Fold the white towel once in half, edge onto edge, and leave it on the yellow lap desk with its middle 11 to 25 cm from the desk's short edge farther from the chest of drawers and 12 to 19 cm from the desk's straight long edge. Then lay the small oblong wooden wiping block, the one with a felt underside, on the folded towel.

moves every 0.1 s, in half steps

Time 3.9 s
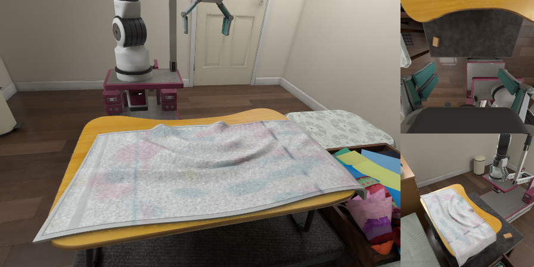C535 R506534438499600501402499478120e438448489

R498496501500500500460
R490502491500500500460
R477510475497500499460
R461518455497500497460
R446526440495500498460
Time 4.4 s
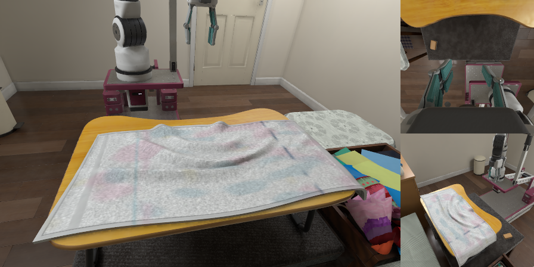C535 R500537431501600499402500478057e438448488

R437532428495500498470
R437532426494500496500
R437532426494500496500
R437532426493500498500
R436532424493500498500
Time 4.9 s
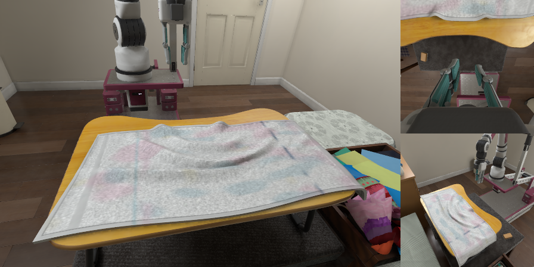C535 R483547410503600495402502478034e438448482

R436532424495500498500
R435532422494502496500
R436532424492502497500
R436532424493500498500
R438532425493500498500
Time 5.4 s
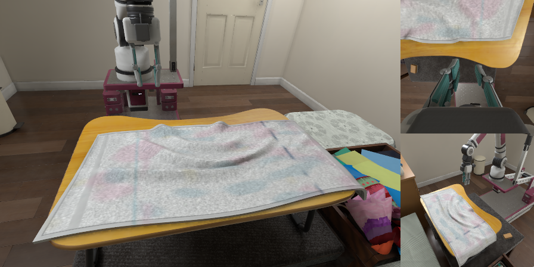C535 R466557389506599490402504478034e439451469

R436534424492500497500
R437532428494500496500
R441536431495500498500
R444540434495500498500
R449544441496500500500
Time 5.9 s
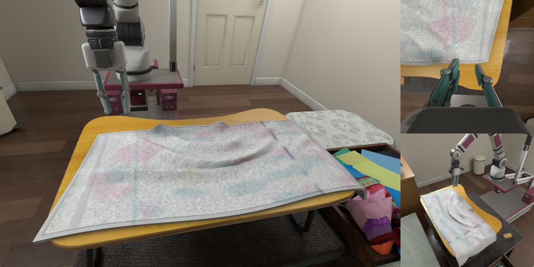C535 R449568369509599486403506478034e437458453

R455548445496500500500
R466546457
R473538470
R485520484
R493506494
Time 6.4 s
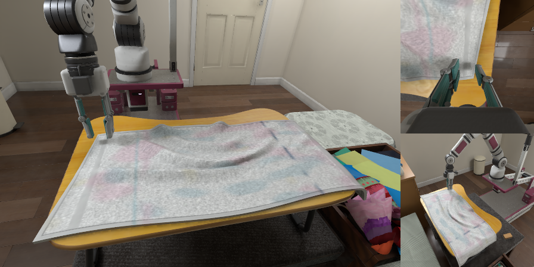C535 R442579360509598485403506478034e434465440

hold
hold
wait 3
R501492504
hold
hold
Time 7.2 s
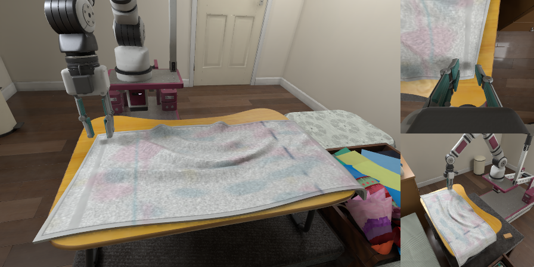C535 R442578360509598484403506478034e434465441

hold
R499498503
R502500506
R505502507
R507502508
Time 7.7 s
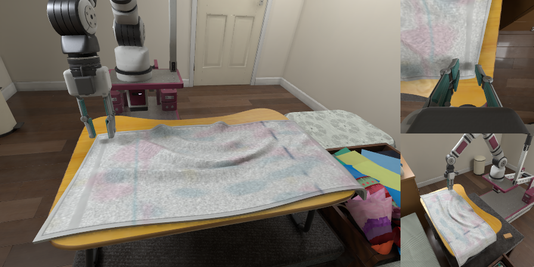C535 R443579361509598484403506478034e434465441

R506502509
R505502507
R502504506500502500500
R501504504
R499504503
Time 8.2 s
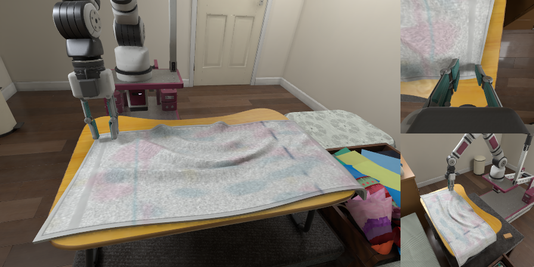C535 R444581362509598484402506479034e435465441

R499504503
R501504502
R500504500
R500504500
R498504501
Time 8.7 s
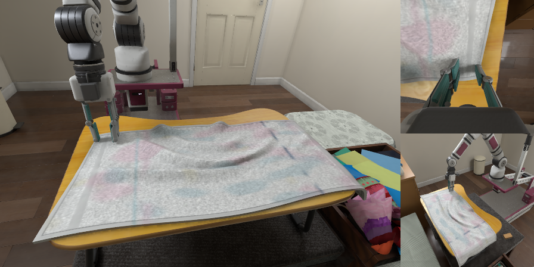C535 R444583362509598484402506479034e435466439

R501496502
hold
hold
R498498501
hold
hold
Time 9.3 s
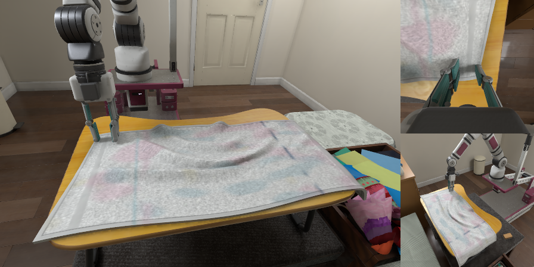C535 R444583363509598485402506479034e435466440

R499496503500500500466
hold
hold
R500498500
hold
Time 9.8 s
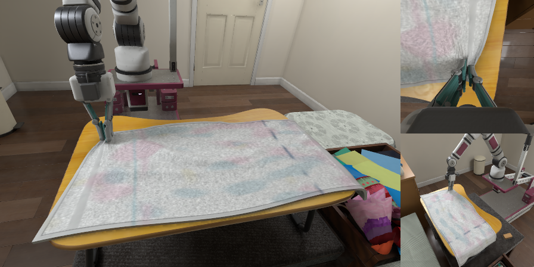C535 R444583363509598485402506479004e435466439

hold
hold
hold
hold
R490488497
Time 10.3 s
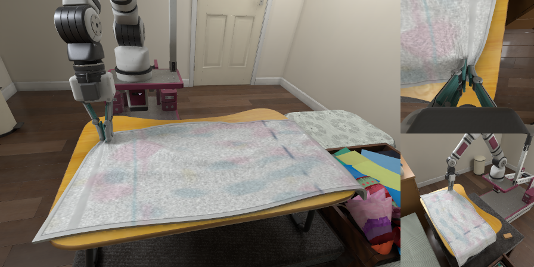C535 R444583362509598485402506479004e435466439

R477474490
R460470481
R448476477
R440484472
R436490469498500501500
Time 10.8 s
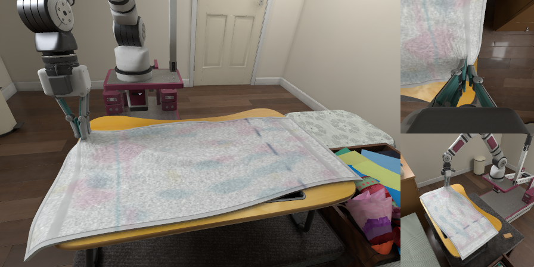C535 R431578356509598485402506479004e430466438

R441496471
R450496477
R469494486
R485496495
hold
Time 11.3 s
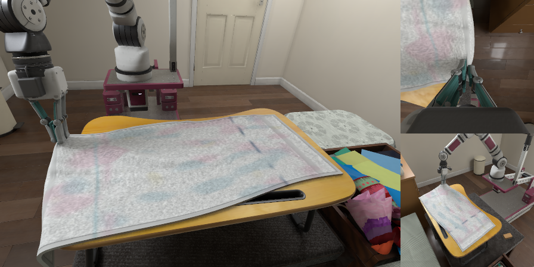C535 R422578351509598484402506479004e425469435

hold
hold
hold
hold
hold
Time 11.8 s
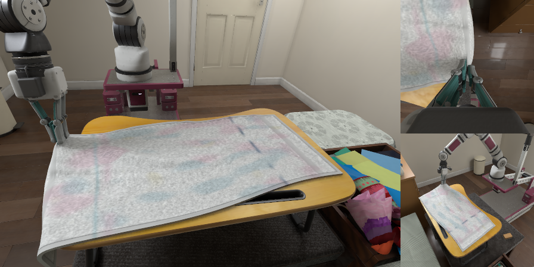C535 R422578351509598484402506479004e425469435

hold
hold
hold
hold
hold
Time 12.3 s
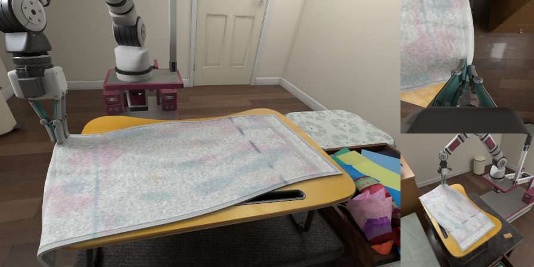C535 R422578351509598484402506479004e425469435

R516480507
R533462513499500503500
R550446519
R563436523498500505500
R570428524
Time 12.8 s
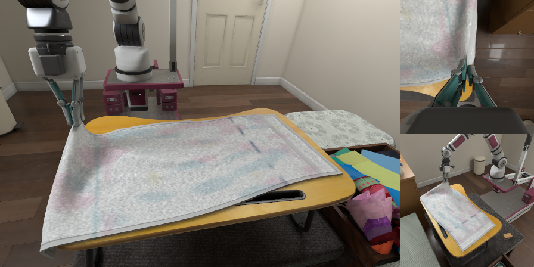C535 R434565355506598482402502479004e431464442

R575426526498500505500
R577424528498498505500
R576426530500498504500
R578428529500500504500
R582428528498500505500
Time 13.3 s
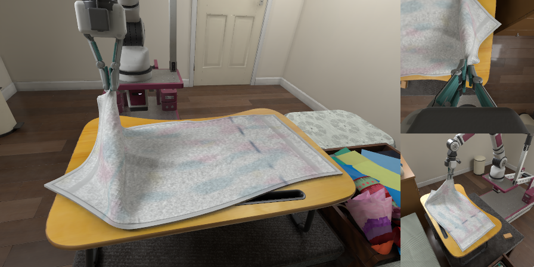C535 R455546363501598481402497478004e439457455

R582432528
R583434532497500503500
R583438532498500505500
R588440532498500505500
R590448533500500504500
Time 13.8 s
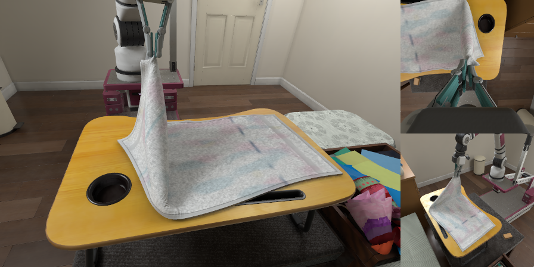C535 R479530371497598478403492479004e445454463

R595456534498498505500
R597470535498498505500
R600480536498500505500
R600494536
R599510534500500504500
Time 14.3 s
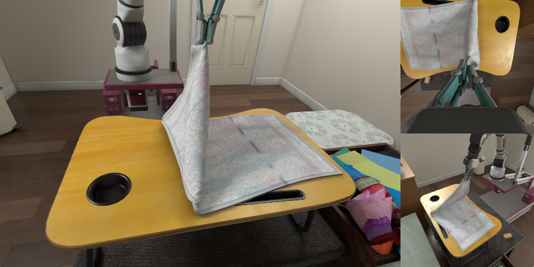C535 R506525380493597477403488478004e455457464

R597524535500498504500
R593534534498498505500
R590542533
R587550530499500503500
R583560530500500504500
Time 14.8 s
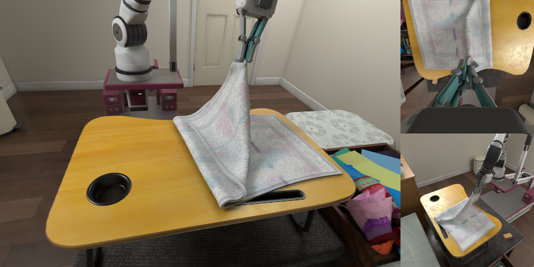C535 R532537389488596476404483478004e471464460

R578566529498500505500
R570570526498500505500
R565574524
R556572521499500503500
R549568520497500503500
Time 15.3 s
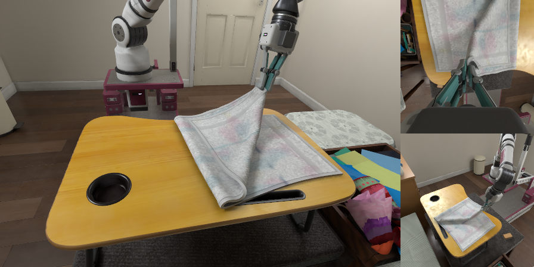C535 R550558395484595475405478479004e487477458

R541564516497498503500
R536562514499498503500
R530562512500500504500
R529560512
R523552510499500503500
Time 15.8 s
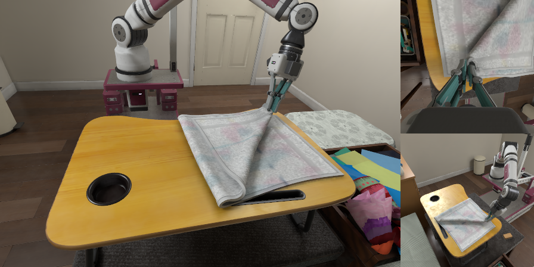C535 R559576399480595474406475479004e499489457

R518536508
R508518503
hold
hold
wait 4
R496494500
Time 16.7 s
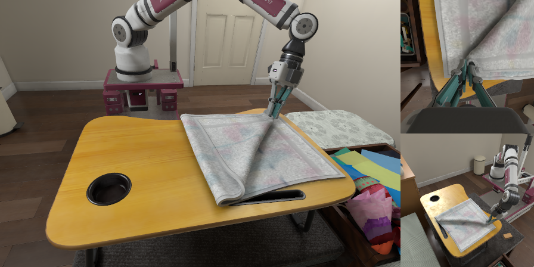C535 R561580399480594474406474479004e501493457

hold
hold
hold
R499496503500500500522
hold
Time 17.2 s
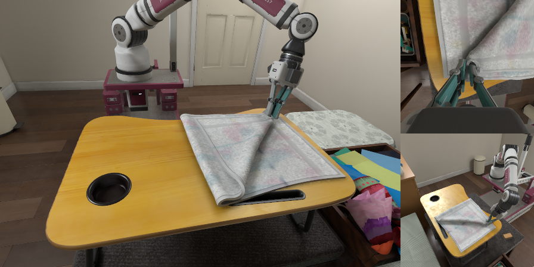C535 R561580399480595474406474479015e501493457

hold
hold
R499484503500502500500
R500462504501506497500
R496442506500512494500
